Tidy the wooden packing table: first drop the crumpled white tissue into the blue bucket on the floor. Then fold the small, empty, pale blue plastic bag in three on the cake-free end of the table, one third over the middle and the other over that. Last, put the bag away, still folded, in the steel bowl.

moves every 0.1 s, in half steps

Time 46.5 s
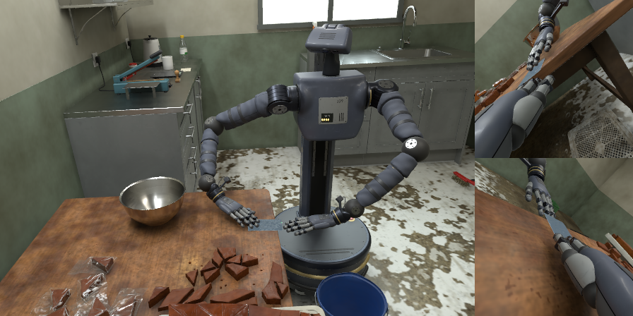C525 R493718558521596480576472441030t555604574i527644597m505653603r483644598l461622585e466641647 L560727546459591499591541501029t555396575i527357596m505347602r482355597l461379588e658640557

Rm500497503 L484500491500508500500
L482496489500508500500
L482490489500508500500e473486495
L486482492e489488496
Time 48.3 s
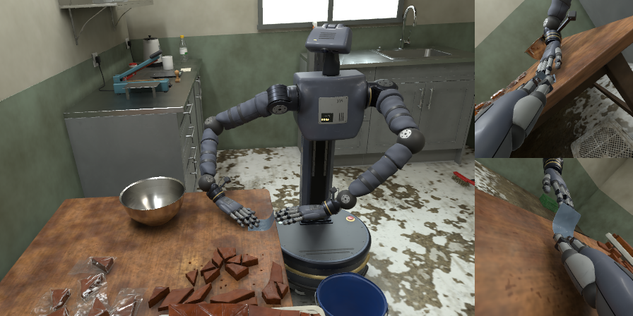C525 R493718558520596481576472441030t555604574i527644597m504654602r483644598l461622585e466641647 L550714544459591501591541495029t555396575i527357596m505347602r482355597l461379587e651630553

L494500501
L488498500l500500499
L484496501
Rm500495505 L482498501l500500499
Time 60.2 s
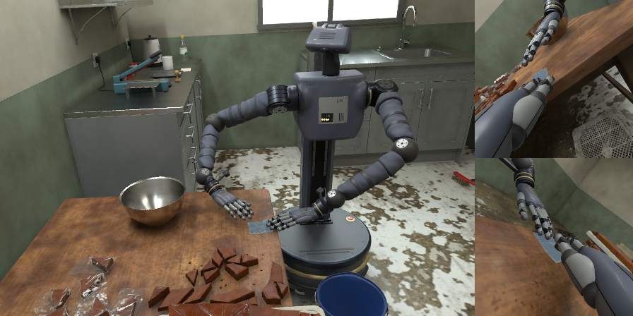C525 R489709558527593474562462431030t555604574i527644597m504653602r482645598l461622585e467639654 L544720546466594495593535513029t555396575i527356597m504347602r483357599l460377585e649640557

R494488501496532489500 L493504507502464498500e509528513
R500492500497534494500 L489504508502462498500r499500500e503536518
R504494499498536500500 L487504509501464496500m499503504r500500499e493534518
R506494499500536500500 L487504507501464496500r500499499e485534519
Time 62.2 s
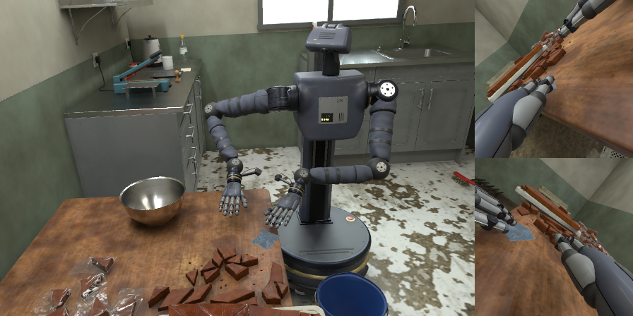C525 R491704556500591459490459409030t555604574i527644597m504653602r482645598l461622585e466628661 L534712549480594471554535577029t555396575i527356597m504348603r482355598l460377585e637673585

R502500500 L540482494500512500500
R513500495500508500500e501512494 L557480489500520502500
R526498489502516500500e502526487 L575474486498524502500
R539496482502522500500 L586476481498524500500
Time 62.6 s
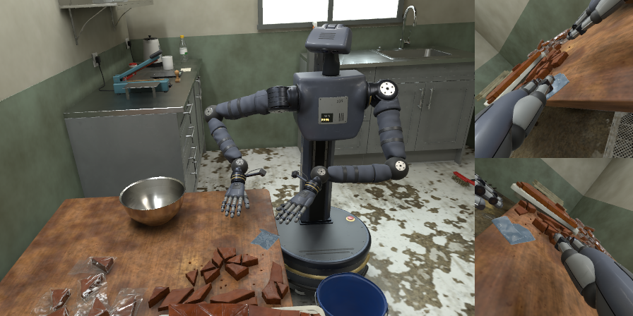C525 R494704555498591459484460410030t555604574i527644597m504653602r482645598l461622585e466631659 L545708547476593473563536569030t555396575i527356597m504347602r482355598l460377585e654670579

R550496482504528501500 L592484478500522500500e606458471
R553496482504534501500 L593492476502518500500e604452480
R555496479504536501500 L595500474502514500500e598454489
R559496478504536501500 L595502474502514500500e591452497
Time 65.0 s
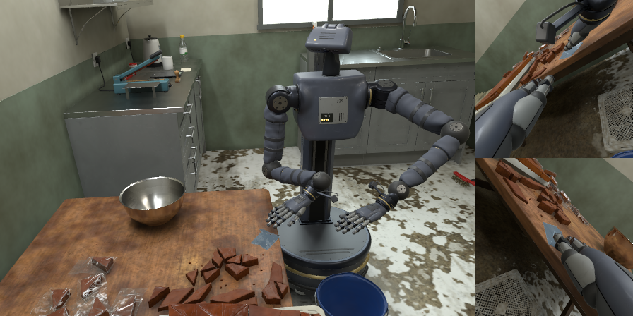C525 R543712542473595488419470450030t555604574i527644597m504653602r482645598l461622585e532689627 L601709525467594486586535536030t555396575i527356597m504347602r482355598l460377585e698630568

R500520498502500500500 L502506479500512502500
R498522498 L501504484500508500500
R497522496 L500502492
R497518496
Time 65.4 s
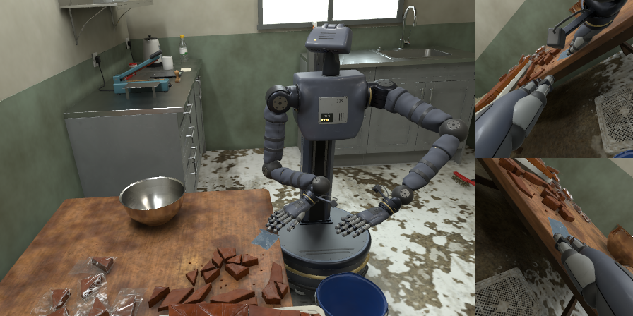C525 R542717542473596489419471450030t555604574i527644597m504653602r482645598l461622585e532689627 L601710522466593488588536532030t555396575i527356597m504347602r482355598l460377585e695626565

R500512498
R500508500
R500504500
hold
hold
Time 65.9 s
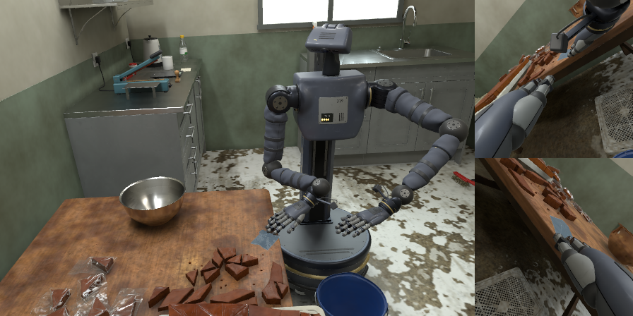C525 R542719541473596489419471450030t555604574i527644597m504654601r482645598l461622585e532689627 L601709522467593488588536532030t555396575i527356597m504347602r482355598l460377585e695626565

R491502506500494500500
R480502514500486500500
R470500522502476500500
R463500528502470498500m500498502e419482544
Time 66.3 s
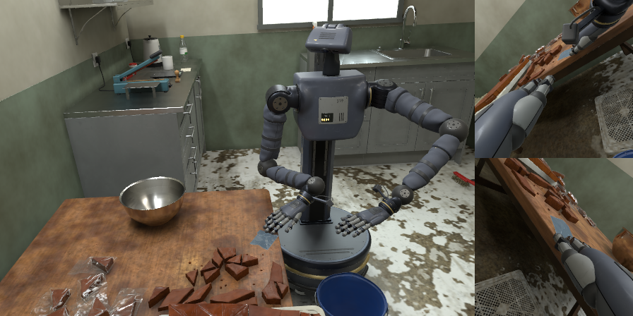C525 R539719544474595486425471441031t555604574i527644597m504654601r482645598l461622585e525688633 L601709522466593488588536532030t555396575i527356597m504347602r482355598l460377585e695626565

R457500531502468498500e408472548
R455500531502466500500e404462549
R453500529502464500500
R452500528502464498500m500498503
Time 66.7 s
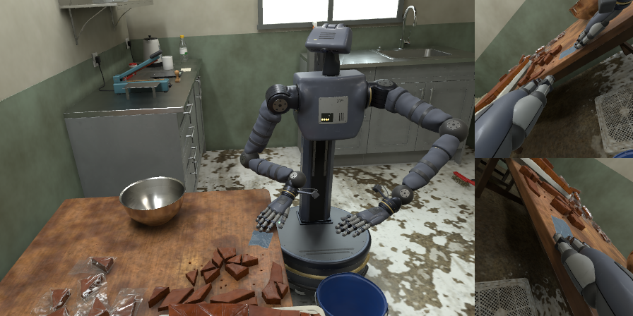C525 R529718550478596481443471423030t555604574i527644597m504654601r482645598l461622585e504680643 L601709522466593488588536532030t555396575i527356597m504347602r482355598l460377585e695626565

R452500526502466498500
R452500524502466500500
R451500522502466500500m500497503
R453500519502466500500
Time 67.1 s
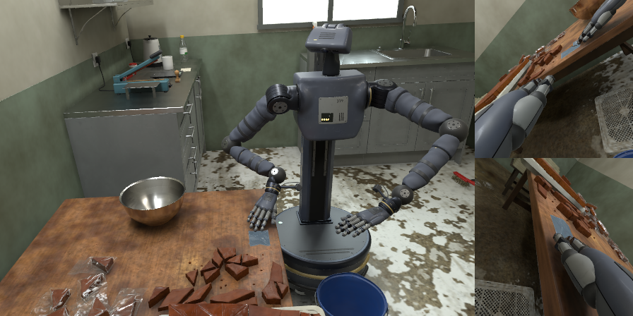C525 R519718556484596476465472411030t555604574i527644597m505654601r482645598l461622585e483663650 L601709522466593488588536532030t555396575i527356597m504347602r482355598l460377585e695626565

R452500517502466500500m500497503
R454502513502464500500e426398488
R456502513502464500500e437400482
R457502510502466500500e452410483 L498500500
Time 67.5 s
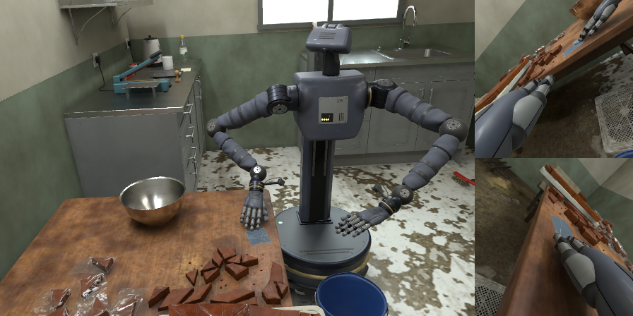C525 R509718559491596473491473404030t555604574i527644597m505654601r482645598l461622585e467642649 L601709522466593488588536532030t555396575i527356597m504347602r482355598l460377585e695626565

R461502510502466500500e465422486 L489502506498504500500
R463502509502466498500m499497504e476434490 L478506514498510502500
R467502506500466498500 L466510525500514502500
R469502506500464500500 L457514531500518502500
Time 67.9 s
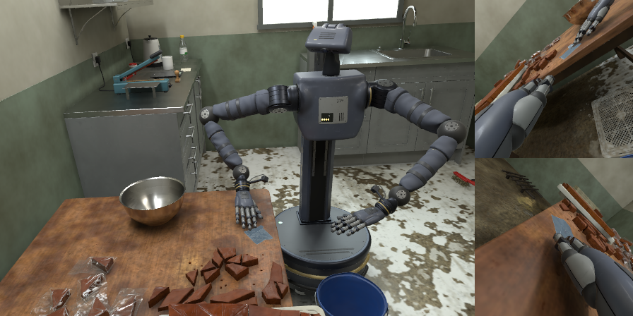C525 R502718560498596472513473405030t555604574i527644597m505654601r482645598l461622585e462628648 L598710525465593489589537527030t555396575i527356597m504347602r482355598l460377585e692627563

R471502506500464500500 L448514535499520504500
R474502505500466500500m500496504 L446514537499520504500
R479504506500466498500 L446514537499522504500
R481504506500464498500 L446518537500522502500
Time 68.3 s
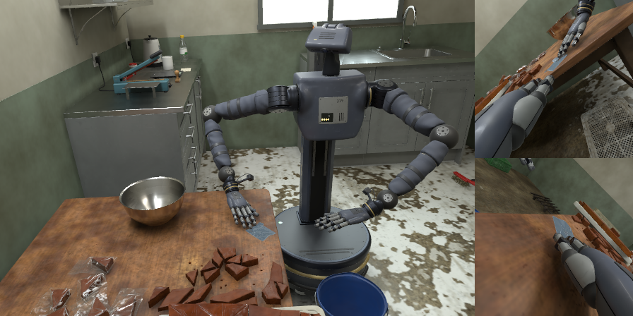C525 R496718562507596472541472413030t555604574i527644597m503654602r482645598l461622585e465631656 L585714534461592495591540511030t555396575i527356597m504347602r482355598l460377585e683631560

R485504505500464498500 L445522533500522502500
R490504502500466498500m502496504 L444526527500520502500
R494504501500466498500 L445532521500520502500
R496504501500464498500e500520478 L447534518500520500500
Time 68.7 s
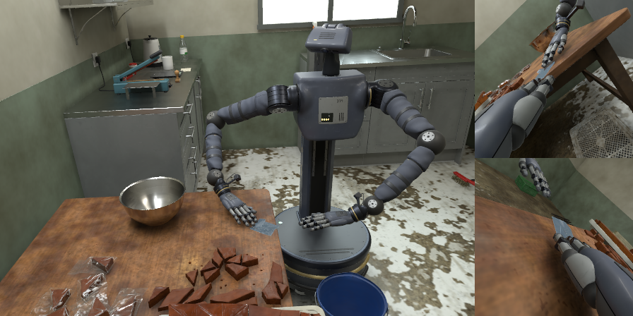C525 R494719563515595474562470428030t555604574i527644597m504653602r482645598l461622585e468638657 L573720540459591502591541496030t555396575i527356597m504347602r482355598l460377585e670634557

R500506500500466498500 L450534518500518500500
R502504500500470500500 L454530515500516500500
R504504497500476500500 L465524511500512500500
R504504497500482500500m502497504 L475518507500508500500
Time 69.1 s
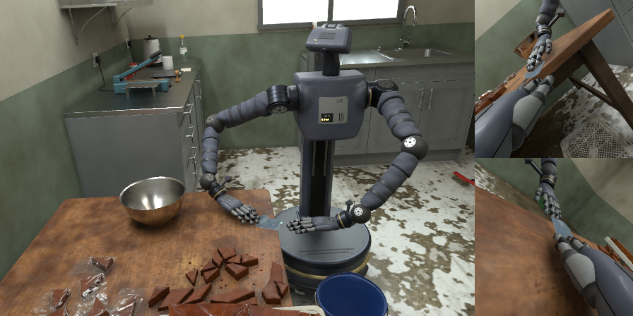C525 R494719563522595477575469442030t555604574i527644597m504653602r482645598l461622585e467641652 L563726543460591506590541486030t555396575i527356597m504347602r482355598l460377585e656639557

L488510502
hold
hold
Rm501496504 L494498499500502500500e501508504
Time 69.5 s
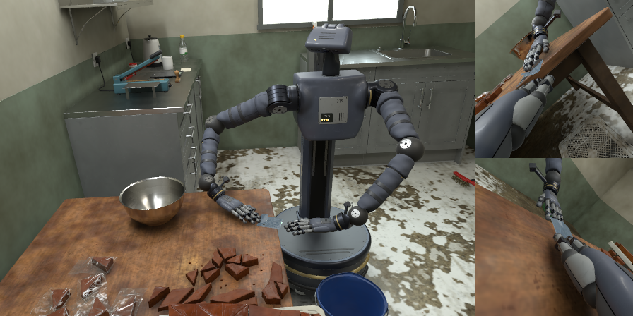C525 R494719563524595478578468446030t555604574i527644597m505654602r482645598l461622585e467641651 L561728544460591507590541484030t555396575i527356597m504347602r482355598l460377585e654640557

L485498499500504500500
L479500496500506500500
L474496493498506500500e474508503
L479486496500506500500e488504502
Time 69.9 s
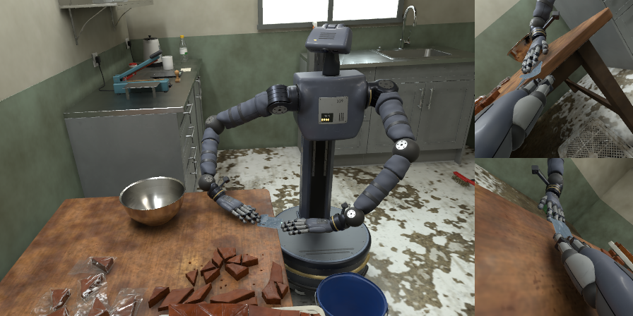C525 R494719563524595478578468446030t555604574i527644597m505654602r482645598l461622585e467641651 L557727543460591509589541480030t555396575i527356597m504347602r482355598l460377585e650642558

L487476496
L493468497
Rm501496505 L494466501
L493466503
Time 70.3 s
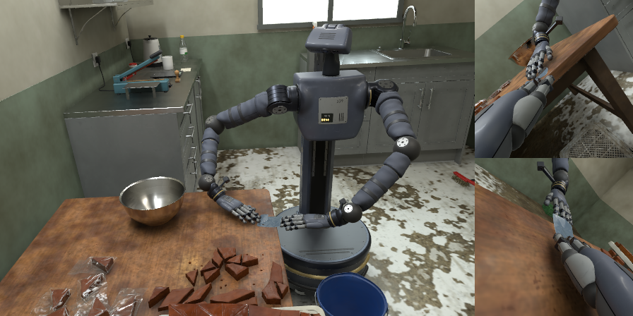C525 R494719563524595478578468446030t555604574i527644597m505654602r482645598l461622585e467641651 L555721543460591509589541479030t555396575i527356597m504347602r482355598l460377585e650638556

L488466502
Rm500496505 L484468503
Rm500496504 L480472504
L479478506
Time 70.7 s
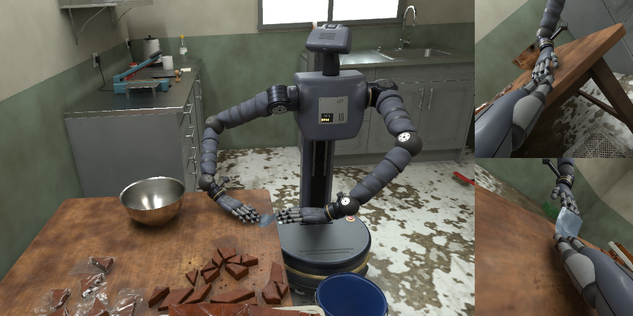C525 R494719563524595478578468447030t555604574i527644597m504654602r482645598l461622585e467641651 L551714544460591509589541479030t555396575i527356597m504347602r482355598l460377585e650633554

L481482506
L485488505
L488492502
hold
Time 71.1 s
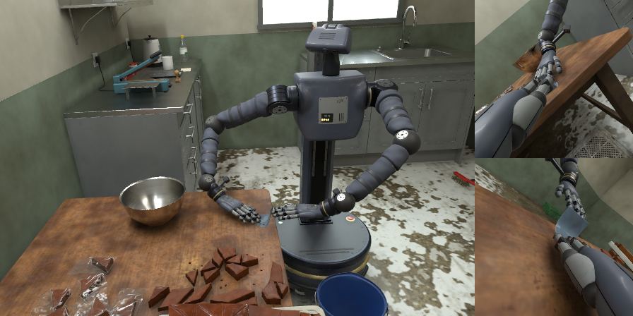C525 R494719563524595478578468447030t555604574i527644597m504653602r482645598l461622585e467641651 L548711545460591510589541479030t555396575i527356597m504347602r482355598l460377585e648631554

hold
L500500500
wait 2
L496502501e498508502
L492502502e499512504
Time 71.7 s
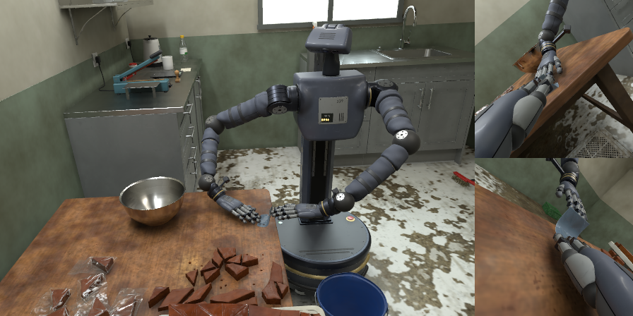C525 R494719563524595478578468447030t555604574i527644597m504653602r482645598l461622585e467641651 L547711545460591509589541479030t555396575i527356597m504347602r482355598l460377585e647631554

L488502502e495512505
L485504505e491512504
L481506506e487512505
L478506504e483512505
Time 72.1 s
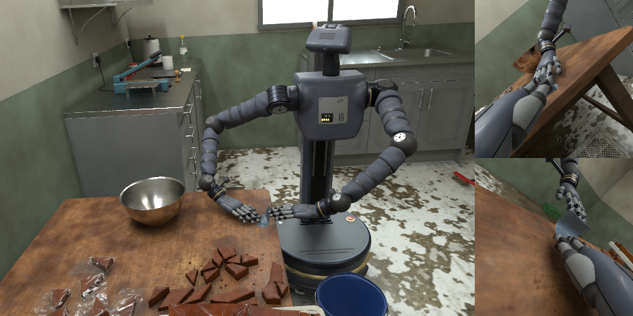C525 R494719563524595478578468447030t555604574i527644597m504654602r482645598l461622585e467641651 L545712546460591510589541479030t555396575i527356597m504347602r482355598l460377585e645634555

Rm500495505 L478508504e483514507
L481510506e483516507
L482512503e483518509
L482514503e483518509
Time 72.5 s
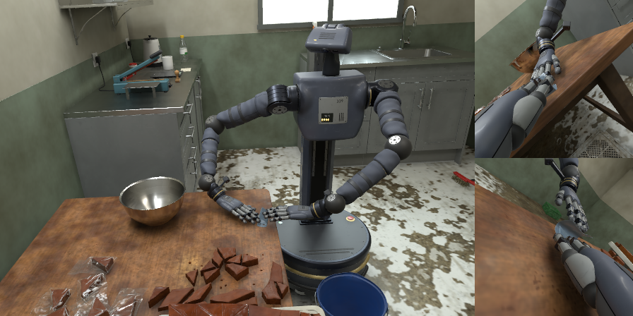C525 R494719563524595478578468447030t555604574i527644597m504653602r482645598l461622585e467641651 L540714547460591510589541479030t555396575i527356597m504347602r482355598l460377585e641637557

L487514505e487518509
Rm501496505 L492512502e494518509
L496510501e495514507
L498508500e499510504
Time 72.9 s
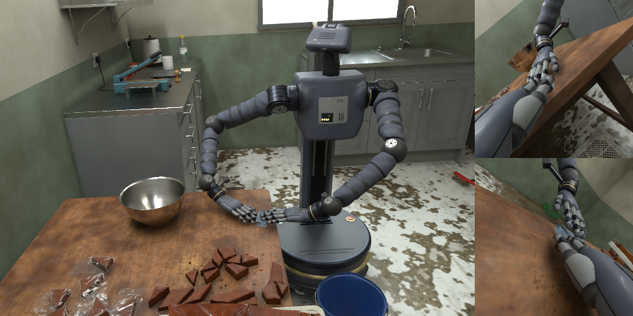C525 R494719563524595478578468447030t555604574i527644597m504653602r482645598l461622585e467641651 L538716547460591510589541479030t555396575i527356597m504347602r482355598l460377585e639641559

Le501508504
hold
hold
hold
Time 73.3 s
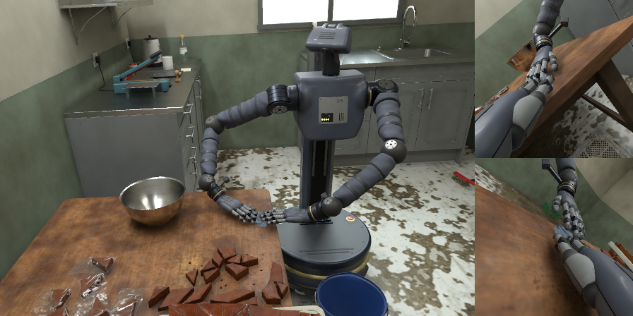C525 R494719563524595478578468447030t555604574i527644597m505653602r482645598l461622585e467641651 L537717547460591510589541479030t555396575i527356597m504347602r482355598l460377585e640642559

R502500498502500502500m500496504 L500502500
R502498500 L500504500
R498498500 L500504500e501510504
R492498500 L500504500e503512506
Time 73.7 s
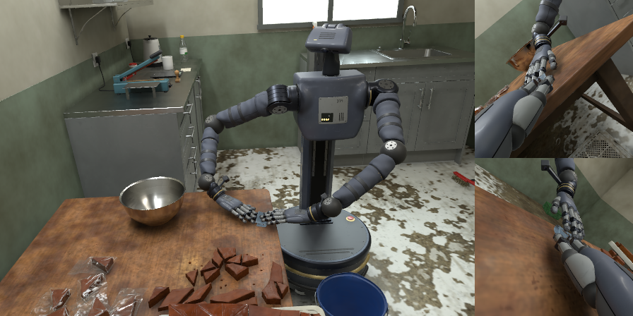C525 R493718563524595479578469446029t555604574i527644597m504652603r482645598l461622585e467640651 L537718547460591509589541479030t555396575i527356597m504347602r482355598l460377585e640643560

R486500501 L500506500e501512506
R484500503500500500500m500498502 L500508500e499512506
R484496503 L500510500e499514506
R486492503m500499501 L502512500e500516508
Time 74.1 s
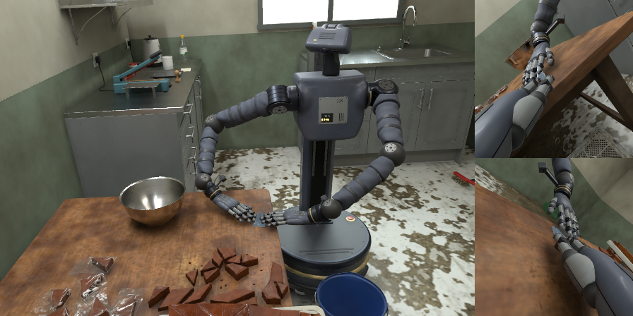C525 R490718564524595479578468447029t555604574i527644597m505651605r482645598l461622585e467640651 L537720547460591510589541479030t555396575i527356597m504347602r482355598l460377585e640646561

R488484502m500501499 L502514500500500502500e498520511
R492476502m500503497 L500516500501500504500e499524515
R498466500 L498518502501500504500e495528517
R500458500 L498518500501500504500i500501501e493526518
